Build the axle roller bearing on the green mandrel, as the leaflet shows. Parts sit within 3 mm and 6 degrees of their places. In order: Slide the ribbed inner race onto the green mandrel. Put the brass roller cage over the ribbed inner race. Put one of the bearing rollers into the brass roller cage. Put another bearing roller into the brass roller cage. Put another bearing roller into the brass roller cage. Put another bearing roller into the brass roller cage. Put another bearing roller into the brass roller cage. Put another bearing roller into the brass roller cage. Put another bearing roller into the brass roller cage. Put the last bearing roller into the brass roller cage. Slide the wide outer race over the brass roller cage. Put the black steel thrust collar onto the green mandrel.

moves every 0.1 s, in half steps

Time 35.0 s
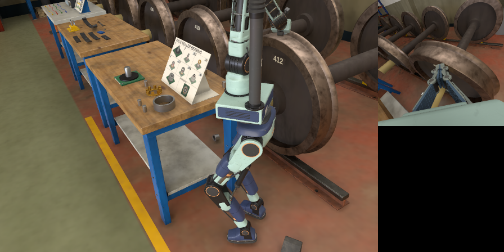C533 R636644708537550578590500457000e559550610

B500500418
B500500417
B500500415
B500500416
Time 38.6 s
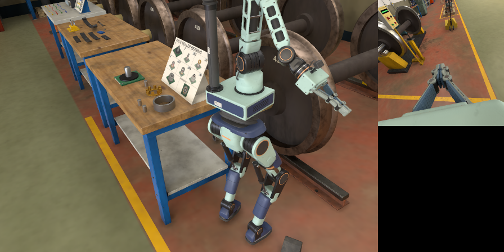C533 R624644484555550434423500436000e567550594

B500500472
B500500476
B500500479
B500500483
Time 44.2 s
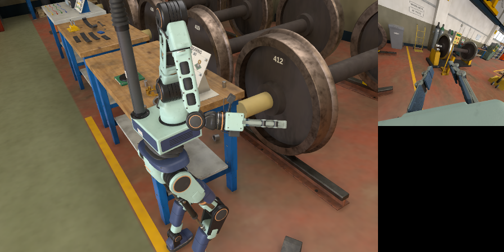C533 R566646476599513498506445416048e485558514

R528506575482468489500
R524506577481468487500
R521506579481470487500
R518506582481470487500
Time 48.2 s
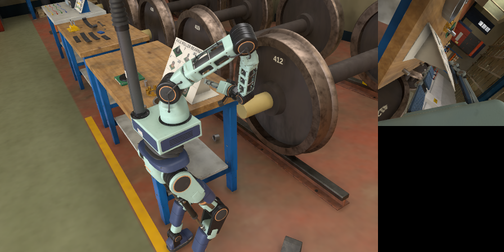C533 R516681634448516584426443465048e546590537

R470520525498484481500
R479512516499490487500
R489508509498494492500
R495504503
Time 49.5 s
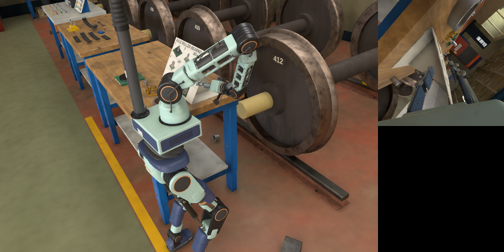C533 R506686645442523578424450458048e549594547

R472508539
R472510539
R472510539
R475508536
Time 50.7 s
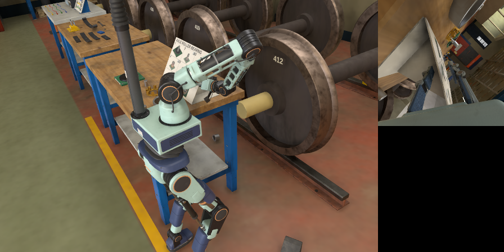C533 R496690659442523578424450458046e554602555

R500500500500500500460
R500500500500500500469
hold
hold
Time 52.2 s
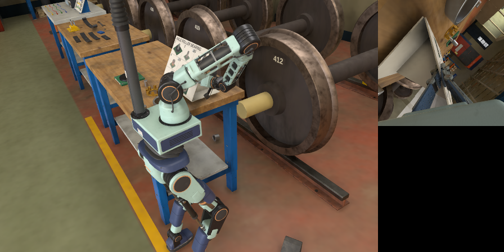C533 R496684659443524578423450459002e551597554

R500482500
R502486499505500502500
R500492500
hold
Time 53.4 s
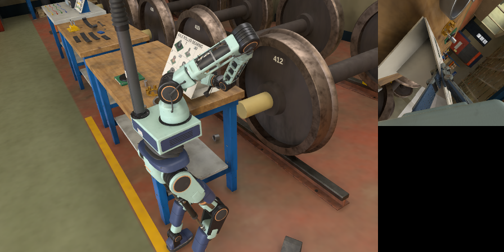C533 R497680659443520580425447461002e550595552

R529456491497516528500
R536454488498518529500
R540452486499520531500
R541454483497518532500
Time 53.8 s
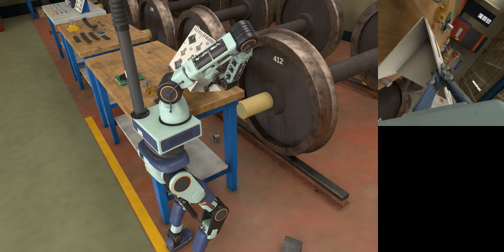C533 R504671657451514586432432472002e546589544

R542458481497518532500
R548458480497518532500
R549460477497518532500
R548464476497516532500
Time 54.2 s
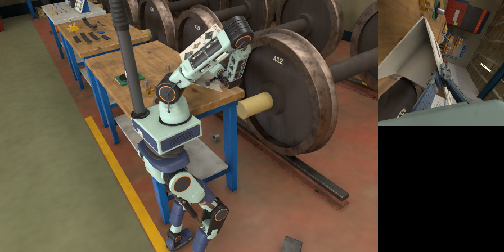C533 R515661652463508592450414488002e541583537

R547466474497516532500
R549466473499518531500
R552468469499518531500
R550470466497516532500
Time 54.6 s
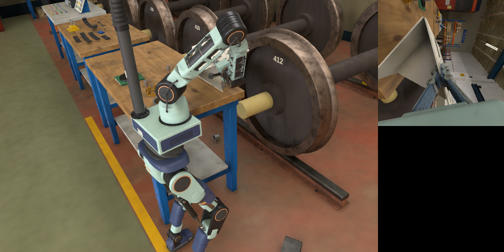C533 R526654646474505596471404498002e533577531

R549472467497516532500
R548474465500518533500
R544476462500516533500
R546478461497516532500
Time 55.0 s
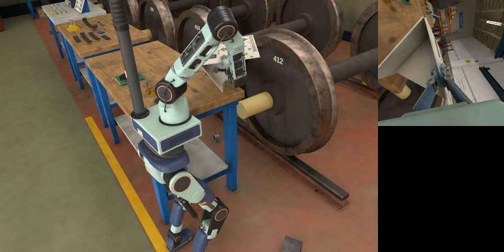C533 R537649638485505599497400504002e525571527

R545478459499516531500
R542480457500516533500
R539482456500516533500
R537486456499516531500
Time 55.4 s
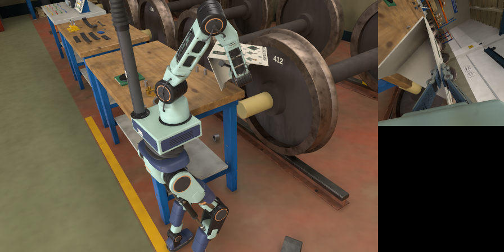C533 R546645629496507600523403508002e516565526

R535486455499516531500
R534488454499516531500
R531490453500518533500
R527492454500518533500
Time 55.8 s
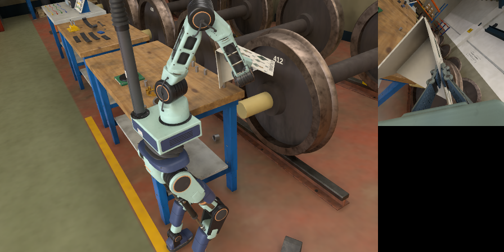C533 R554642619506511599547412507002e507560527

R526492455499516531500
R523492454499516531500
R522494452497518532500
R518496457498518529500
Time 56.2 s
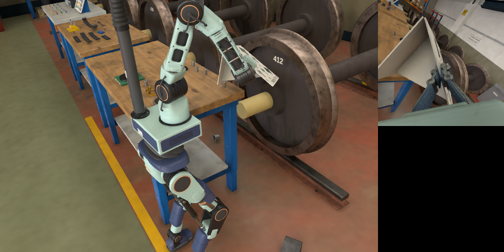C533 R559641608515518597569427503002e499556531

R518498457499518531500
R514500458499518531500
R514500458497518532500
R510500460497518532500
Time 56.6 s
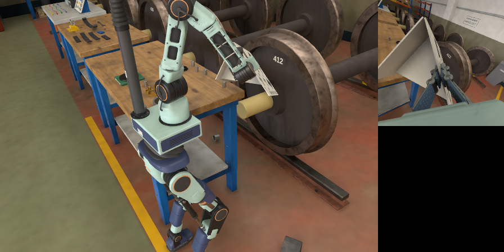C533 R562641599523527594584447495002e492553536

R508502461498518529500
R507502464498518529500
R506502464498518529500
R506504464498520529500
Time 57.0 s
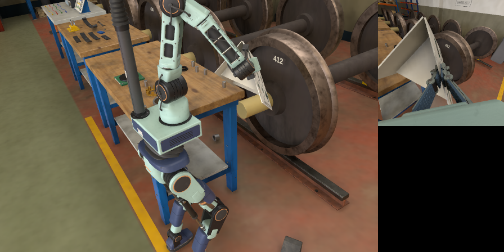C533 R564642591527537589593468485002e486551541

R504506465499520531500
R503508468499520531500
R501508469498520529500
R499508470498520529500
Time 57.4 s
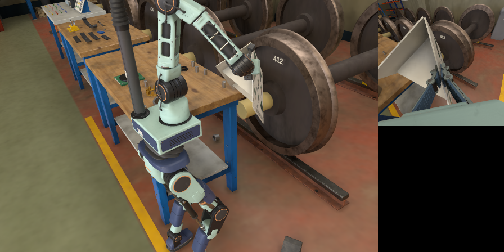C533 R565643584530546583595487472002e482550545

R498510472498518529500
R498512472499520531500
R497512475499520531500
R496514478498520529500
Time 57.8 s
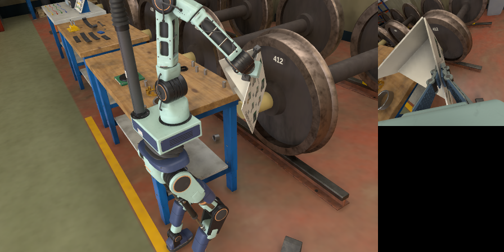C533 R564646577530557576589511457002e480550548

R496516478498520529500
R496516478498520529500
R496516478497522528500
R494516478499522527500
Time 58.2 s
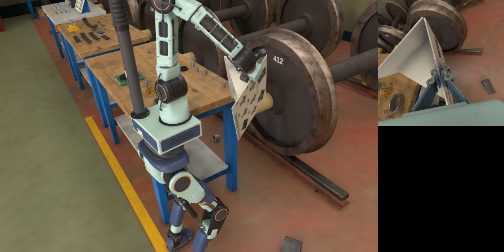C533 R564649573527566570579527444002e479550549

R493518479500522529500
R494520478500522529500
R496520482500522529500
R494520483500524529500
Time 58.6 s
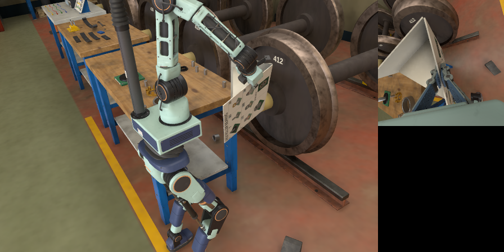C533 R562654568524573564561541432002e480550547

R494520483500524529500
R494520483502524528500
R495522485502524528500
R500524485502524528500
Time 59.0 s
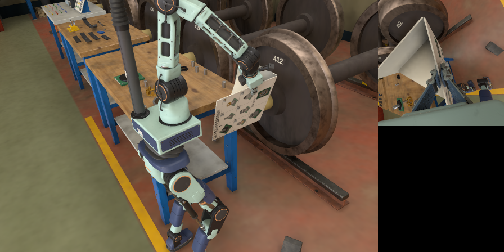C533 R561659565518578559537551422002e483550544

R500526485504524527500
R502528486506524528500e528508461
R504532485506524528500e533512452
R510536484506524528500e539516451
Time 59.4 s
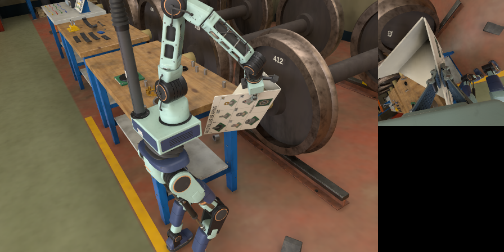C533 R562666561510581558507557418002e489552536

R509542487508522527500e547522450
R510542489506518523500e546522452
R508536490507514519500e539522460
R506526495506510513500e529516471
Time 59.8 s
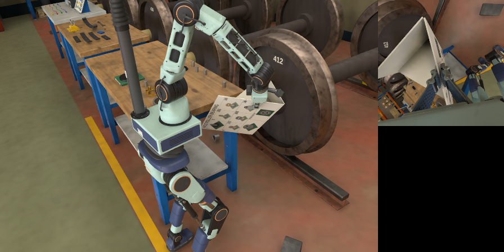C533 R564675558504580559484559421002e499557527

R503516497505506506500e517510484
Re506504493
R500500500501500502500
R500498500501500502500
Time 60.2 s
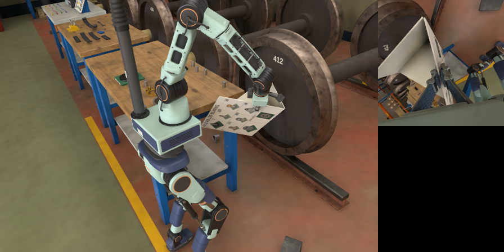C533 R565678558503580560480559422002e502558525

hold
R500498500
hold
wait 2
B501500500
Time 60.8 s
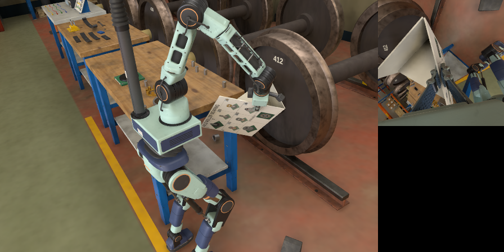C533 R565678558503580560480559422002e502558525

B505500500
B513499500
B523498500
B533498500
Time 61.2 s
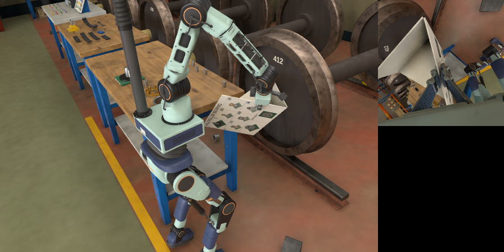C533 R569678560503580560480559422002e506558528

B542498500
B549497501
B555497501
B560497500
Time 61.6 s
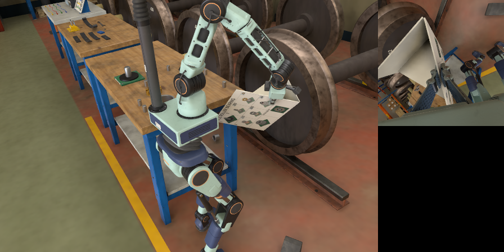C533 R587678571503580560480559422002e524558539

B563496500
B567496500
B567496501
B567496501
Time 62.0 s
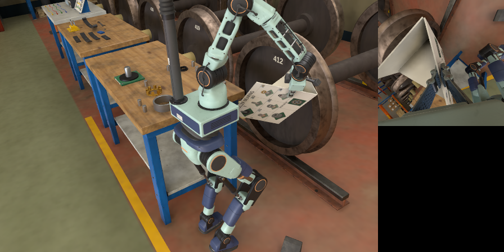C533 R613678586503580560480559422002e549558553

B566496500
B563496500
B559497500
B554497501
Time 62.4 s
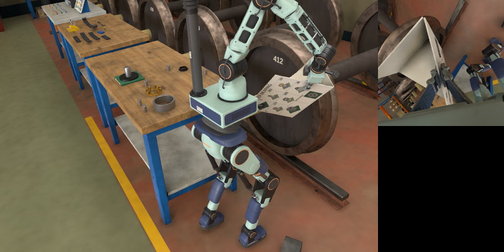C533 R637678600503580560480559422002e574558567

B547497501
B540497500
B531498500
B521499500
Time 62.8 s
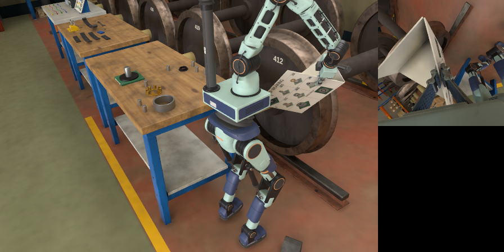C533 R653678610502580560480559422002e589558576

B512500500
hold
hold
hold
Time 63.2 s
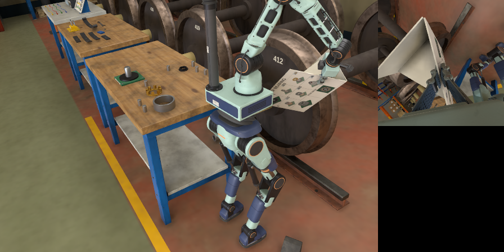C533 R655678611502580560480559422002e592558578

hold
hold
R500500500
R500504500e498506501
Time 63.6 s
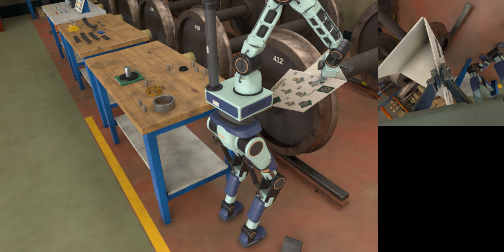C533 R655678611503580560480559422002e592559578

R500514500e498514501
R500522500e499524498
R499530498e498530496
R499538498e498540496
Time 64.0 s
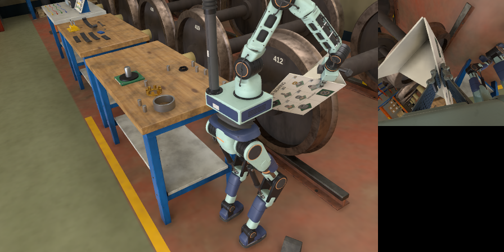C533 R655684611503580560480559422002e592564578

R500544500e500544496
R500550500e504548494
R500552500e504548494
R500548500e502546495
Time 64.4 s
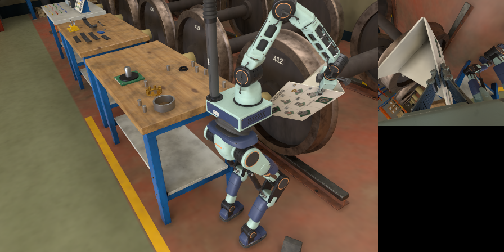C533 R655696611503580560480559422002e593574578

R500546500e500544496
R500542500e498542496
R499540498e498542496
R499540498e498542496
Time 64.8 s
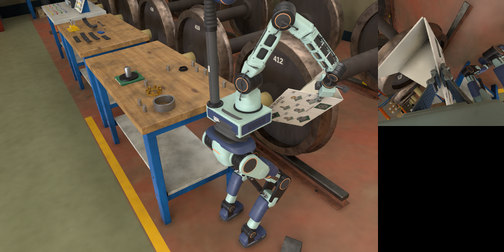C533 R655704611503580560480559422002e593584578

R500544500e499544498
R500544500e499544498
R500540500e497542499
R500540500e497542497
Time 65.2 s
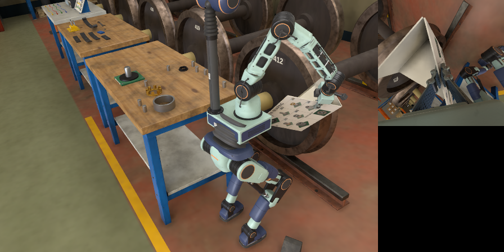C533 R655715611503580560480559422002e593593578

R500542500e498542496
R500542500e500544496
R500542500e498544496
R500542500e499544498
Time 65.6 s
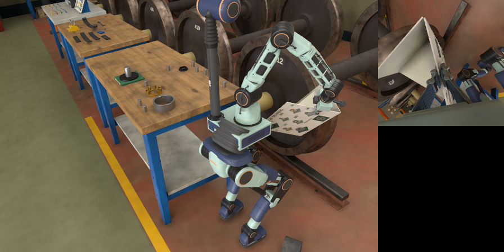C533 R655724611503580560480559422002e593603578

R500542500e498542496
R500540500e498542496
R499542498e498544496
R500542500e499544498
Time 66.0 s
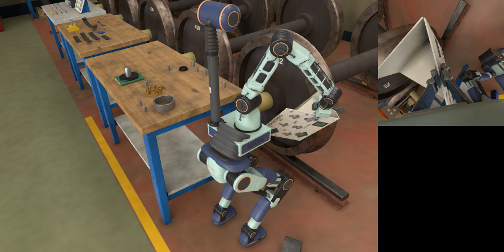C533 R655734611503580560480559422002e593613578

R500542500e499544498
R500546500e500546496
R500542500e498544496
R500536500e496540500
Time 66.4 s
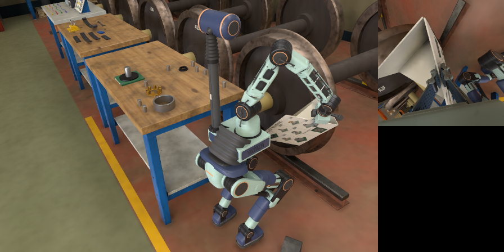C533 R655744611503580560480559422002e593623578

R500528500e493536503
R500520500e496526500
R500510500e498514496
Re500504496
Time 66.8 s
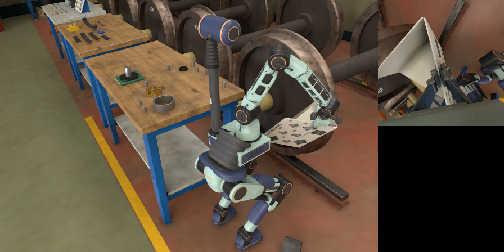C533 R655748611503580560480559422002e592628579

hold
hold
R500504500
R500514500e501512497
R499528498e499528498
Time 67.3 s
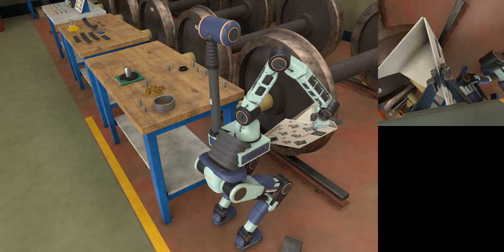C533 R655750611503580560480559422002e592630578

R500540500e500542496
R500550500e503548492
R500554500e505548491
R499548498e502544495
